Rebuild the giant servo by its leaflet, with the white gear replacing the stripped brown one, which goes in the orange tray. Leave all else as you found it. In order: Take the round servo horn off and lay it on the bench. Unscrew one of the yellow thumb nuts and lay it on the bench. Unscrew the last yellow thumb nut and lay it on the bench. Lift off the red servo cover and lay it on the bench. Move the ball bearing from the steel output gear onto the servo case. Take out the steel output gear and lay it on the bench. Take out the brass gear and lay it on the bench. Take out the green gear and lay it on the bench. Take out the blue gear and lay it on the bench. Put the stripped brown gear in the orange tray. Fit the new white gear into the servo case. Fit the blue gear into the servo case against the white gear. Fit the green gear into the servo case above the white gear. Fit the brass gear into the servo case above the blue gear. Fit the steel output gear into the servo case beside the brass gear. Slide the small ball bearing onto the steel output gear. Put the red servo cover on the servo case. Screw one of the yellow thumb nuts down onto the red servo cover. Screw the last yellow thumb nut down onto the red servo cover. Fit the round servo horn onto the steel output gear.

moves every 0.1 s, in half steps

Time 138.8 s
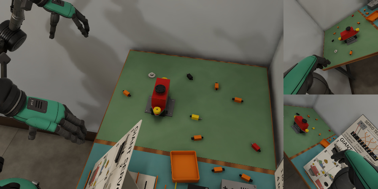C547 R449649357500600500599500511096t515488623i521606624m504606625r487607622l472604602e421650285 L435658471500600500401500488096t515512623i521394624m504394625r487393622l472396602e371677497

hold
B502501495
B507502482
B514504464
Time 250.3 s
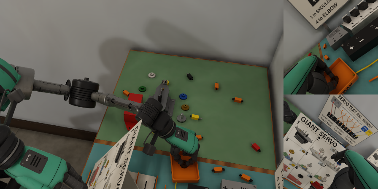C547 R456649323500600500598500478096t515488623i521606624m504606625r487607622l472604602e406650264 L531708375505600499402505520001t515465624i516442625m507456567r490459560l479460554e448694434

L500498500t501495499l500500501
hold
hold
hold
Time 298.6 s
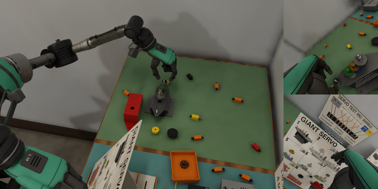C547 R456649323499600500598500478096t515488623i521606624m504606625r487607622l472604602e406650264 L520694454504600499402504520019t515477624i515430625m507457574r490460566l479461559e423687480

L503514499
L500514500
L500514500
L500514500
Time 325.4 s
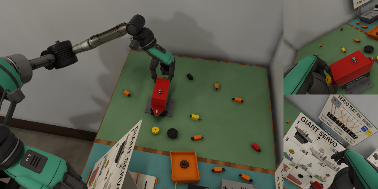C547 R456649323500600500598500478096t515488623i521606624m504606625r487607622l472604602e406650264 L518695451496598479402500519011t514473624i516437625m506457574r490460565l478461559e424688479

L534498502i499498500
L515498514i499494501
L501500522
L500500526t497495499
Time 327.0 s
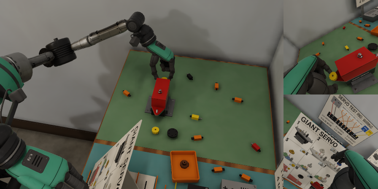C547 R457649323499600500598501478096t515488623i521606624m504606625r487607622l472604602e406650264 L517695456497598479402501519016t515473624i514427626m506456575r490460566l478461559e421686482

L488500478i502511499
L505500480i502513498
L525500482i502513498
L537498490i501508498
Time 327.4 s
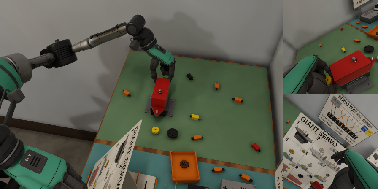C547 R456649323500600500598500478096t515488623i521606624m504606625r487607622l472604602e406650264 L518695451496598479402500520011t515473625i516438625m506457574r490460566l478461559e423687480

L534498502i499498500
L515498514i499494501
L501500522
L500500526
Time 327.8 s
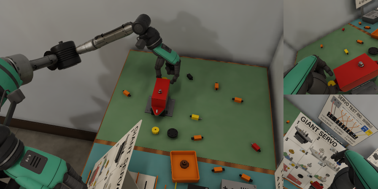C547 R456649322500600500598500478096t515488623i521606624m504606625r487607622l472604602e406650264 L521695452496598479402500520016t520476625i515435625m506456575r490460566l478461559e427687477

L508500526t494496498
L516500524t492494498
L517500522t492490498
L497502524t494487498
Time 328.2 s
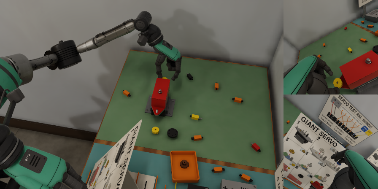C547 R456649323500600500598500478096t515488623i521606624m504606625r487607622l472604602e406650264 L523695457496598479402500519019t513479625i515434625m506456575r490460566l478461559e428686477

L473502521t498487498
L453498511t501496499
L453496499t503502501
L472498497t503505501
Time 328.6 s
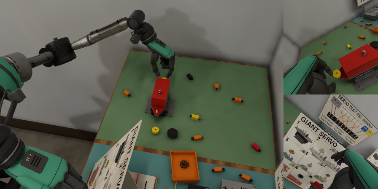C547 R456649323499600500598500478096t515488623i521606624m504606625r487607622l472604602e406650264 L516695459497598480402501519010t513469623i515432626m506456575r490460566l478461559e420686483

Lt502504501
hold
L496500495i501506499
Li501507499
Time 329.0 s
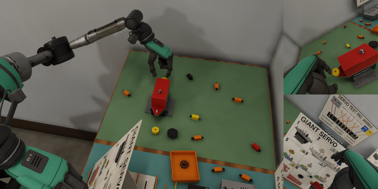C547 R456649323499600500598501478096t515488623i521606624m504606625r487607622l472604602e406650264 L515695459497598479402501519015t515473624i514429626m506456575r490460566l478461559e419686483

Li501508499
L499500494i502509499
L504500486i502510498
L507500476i502510498
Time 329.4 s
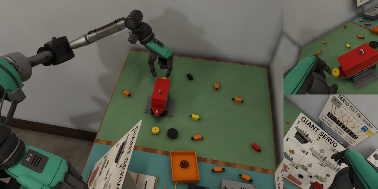C547 R456649323499600500598501478096t515488623i521606624m504606625r487607622l472604602e406650264 L516695459497598480402501519015t515473624i514430626m506457574r490460566l478461559e420686483

L504500470i502510498
L496500465
L485500467i502512498
L484500473i503515497
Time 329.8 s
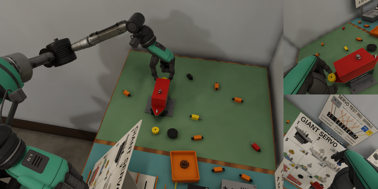C547 R457649322499600500598501478096t515488623i521606624m504606625r487607622l472604602e406650264 L517695453497598479402501519016t515473624i514428626m506457575r490460566l478461559e421687482

L503500480i502516497
L526500485
L537500493
L534500502i499497501
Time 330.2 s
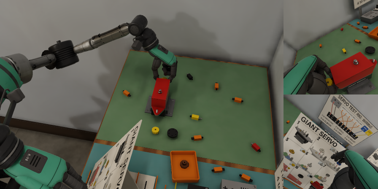C547 R456649323500600500598500478096t515488623i521606624m504606625r487607622l472604602e406650264 L520695451496598479402500520008t515473624i517443623m506457574r490460566l478461559e425687478

L516498512i499492502
L502498520i499491502
L500500526t497495499
L508500526t495495499
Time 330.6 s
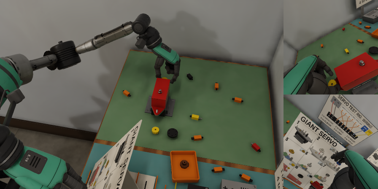C547 R456649322500600500598500478096t515488623i521606624m504606625r487607622l472604602e406650264 L521695453496598479402500520017t520478625i516434625m506456575r490460566l478461559e426687478

L516500524t493493499
L515500521t492489498
L497502524t493486498
L475502522t497487498
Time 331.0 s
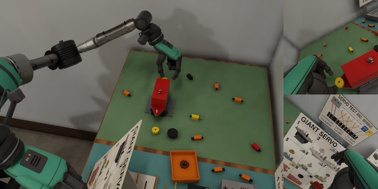C547 R456649323499600500598501478096t515488623i521606624m504606625r487607622l472604602e406650264 L523695458496598479402500519012t512473624i515434626m506456575r490460566l478461559e427686478

L455500512t501496499
L454498498t503503501e456494534
L477498484t503505501
L500498477t502504501
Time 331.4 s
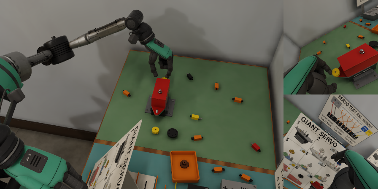C547 R456649323500600500598500478096t515488623i521606624m504606625r487607622l472604602e406650264 L516695459497598480402501519013t514471624i514429626m506456575r490460566l478461559e420685483

L505500470i501505499
L496500469i501507499
L486498473i502509499
L488500478i502512498
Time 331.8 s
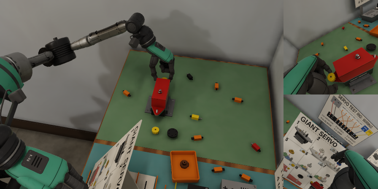C547 R456649322499600500598501478096t515488623i521606624m504606625r487607622l472604602e406650264 L516695454497598479402501519017t515473625i514425626m506456575r490460566l478461559e421686482

L506500478i502513498
L526500481i501513497
L537498490i501509498
L534498502i499498501
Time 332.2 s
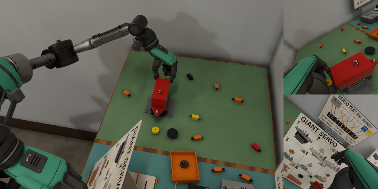C547 R456649323500600500598500478096t515488623i521606624m504606625r487607622l472604602e406650264 L519695450496598479402500520010t515473625i516439624m506457574r490460566l478461559e425687479

L515498514i499494502
L501498522
L500500526
L508500526t495496499
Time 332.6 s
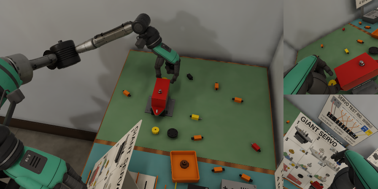C547 R456649322500600500598500478096t515488623i521606624m504606625r487607622l472604602e406650264 L521695453496598479402500520017t521477625i515434626m506456575r490460566l478461559e426686478

L516500524t493494498
L516502524t491491498
L498504527t491488497
L475506525t492486497
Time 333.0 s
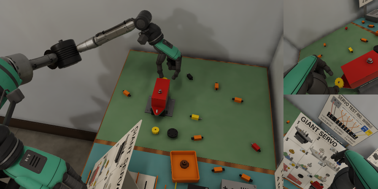C547 R456649322500600500598500478096t515488623i521606624m504606625r487607622l472604602e406650264 L523695458496598479402500519014t513474624i515434626m506456575r490460566l478461559e427685478

L457502513t498494499
L455496496t503502501
L477498484t504505502
L500500477t503504501
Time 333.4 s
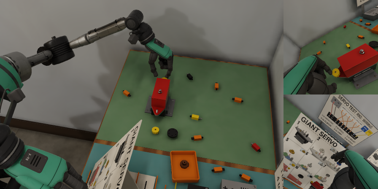C547 R456649323500600500598500478096t515488623i521606624m504606625r487607622l472604602e406650264 L516695459497598480402501519013t514471624i514429626m506456575r490460566l478461559e420685483

L505500470i501504499
L497500467i501504499
L486500466i501505499
L486498466i502509498
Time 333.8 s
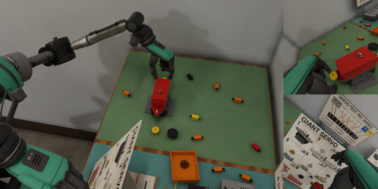C547 R457649323499600500598501478096t515488623i521606624m504606625r487607622l472604602e406650264 L516695455497598480402501518017t515473624i513424626m506456575r490460566l478461559e420686483

L504498470i502514498
L525498478i502514497
L539500491i500506499
L534500502i499498501
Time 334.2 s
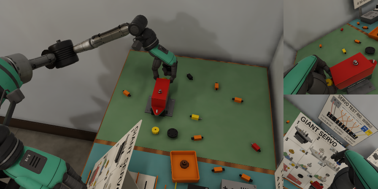C547 R456649322500600500598500478096t515488623i521606624m504606625r487607622l472604602e406650264 L520695450496598479402500520011t515473624i516438624m506457574r490460566l478461559e425687478

L515498514i499495501
L499498521i500496501
L499500525t497496499
L504500524t495496499
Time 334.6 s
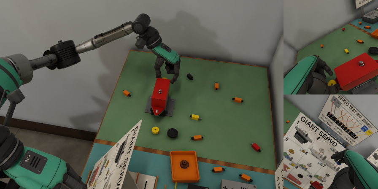C547 R456649322500600500598500478096t515488623i521606624m504606625r487607622l472604602e406650264 L521695452496598479402500520015t520475625i515434625m506456575r490460566l478461559e426686478

L506502518t492496499
Lt491495499
Lt490495499
Lt490496499
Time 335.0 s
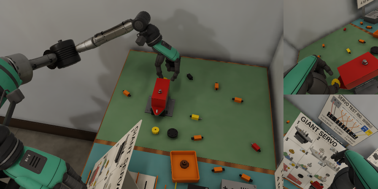C547 R456649322500600500598500478096t515488623i521606624m504606625r487607622l472604602e406650264 L522694455496598479402500519014t519474624i516433625m506456575r490460566l478461559e427686478

L506508506
L513508513t490496499
L515510518t491496499
L496510526t491495499
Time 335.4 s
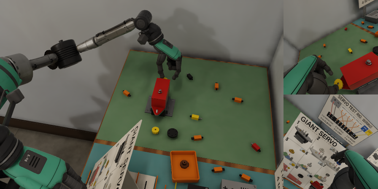C547 R456649322500600500598500478096t515488623i521606624m504606625r487607622l472604602e406650264 L523694457496598479402500519015t515475625i516433625m506456575r490460566l478461559e428685477

L474510526
L458506514t497497499
L455498496t505502500e456492534
L477496484t507503501
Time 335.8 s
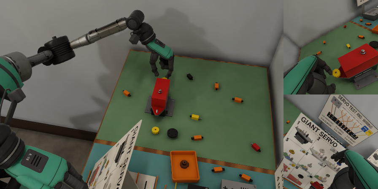C547 R456649323499600500598501478096t515488623i521606624m504606625r487607622l472604602e406650264 L517695459496598479402500519011t509470624i515431626m506456575r490460566l478461559e420685483

L498498477
L503500472i501506499
L497500467i501506499
L489498465i501507499
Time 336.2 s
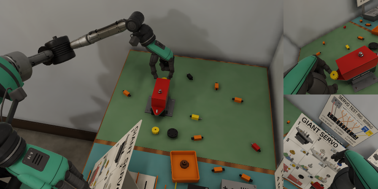C547 R457649323499600500598501478096t515488623i521606624m504606625r487607622l472604602e406650264 L517695456497598480402501518017t515473625i514425626m506456575r490460566l478461559e420685483

L488498467i502510499
L503498472i502514498
L524498480i502513498
L539500491
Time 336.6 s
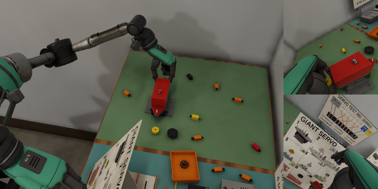C547 R456649322500600500598500478096t515488623i521606624m504606625r487607622l472604602e406649263 L518695450496598479402500520011t515473625i516437625m506457574r490460566l478461559e423686480

L536500503i500498501
L515500514i499495501
L499498521
L499500525t497495499i499497500
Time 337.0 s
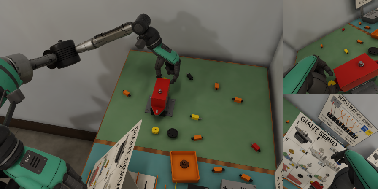C547 R456649322500600500598500478096t515488623i521606624m504606625r487607622l472604602e406650264 L521695452496598479402500520015t520475625i515434625m506456575r490460566l478461559e426686478

L503500525t495496499
L505500519t492496499
L504502512
Lt490496498
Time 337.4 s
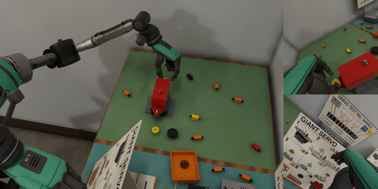C547 R456649322500600500598500478096t515488623i521606624m504606625r487607622l472604602e406649264 L522694455496598479402500519014t520474625i515433625m506456575r490460566l478461559e426685478

Lt490497498
L504508505t489497498
L514508511t490496499
L515508518t491496499
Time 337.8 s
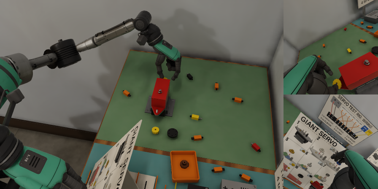C547 R456649322500600500598500478096t515488623i521606624m504606625r487607622l472604602e406650264 L522694455496598479402500520015t516475624i515433625m506456575r490460566l478461559e427685478

L496510526
L474510526t493494499
L456500515t502500501
L453496497t506502501
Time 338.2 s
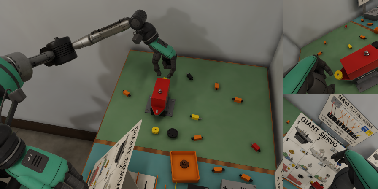C547 R456649323499600500598501478096t515488623i521606624m504606625r487607622l472604602e406650264 L517695460496598479402500519011t509471624i515433625m506456575r490460566l478461559e422685482

L476498483t507503501
L500500477
L507502469i501505499
L498500466
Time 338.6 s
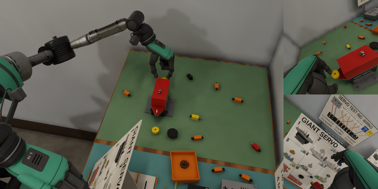C547 R457649323499600500598501478096t515488623i521606624m504606625r487607622l472604602e406650264 L517695458497598480402501518015t515473624i514430626m506456575r490460566l478461559e420685483

L486498466i501506499
L487498468i502510499
L505498473i502514498
L526498481i502513498
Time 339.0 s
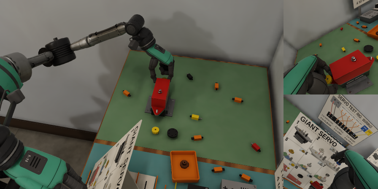C547 R456649322500600500598500478096t515488623i521606624m504606625r487607622l472604602e406649263 L517695451496598479402500520012t515473624i516436625m506457574r490460566l478461559e421686482

L539500491i501506499
L534500502i499498501
L515500514i499495501
L501498522
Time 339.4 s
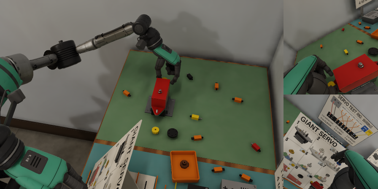C547 R456649322500600500598500478096t515488623i521606624m504606625r487607622l472604602e406650264 L522695452496598479402500520015t519476625i515435625m506456575r490460566l478461559e427686478

L499500525t497495499
L503500525t494496499
Lt492496499
Lt491496499
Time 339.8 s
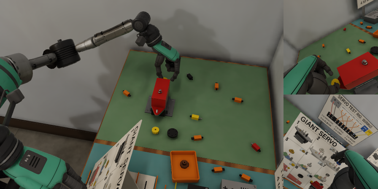C547 R456649322500600500598500478096t515488623i521606624m504606625r487607622l472604602e406649264 L522694455496598479402500519013t520474624i515434625m506456575r490460566l478461559e426685478

Lt490496499
Lt490497499
L506508506t490497499
L513508513t491497499
L515510518t491497499
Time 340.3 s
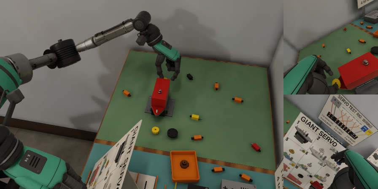C547 R456649322500600500598500478096t515488623i521606624m504606625r487607622l472604602e406650264 L522694455496598479402500520014t516474624i515434625m506456575r490460566l478461559e427685478

L498510527
L476510527t492494499
L457504513t499498500e450494539
L454498495t505502501
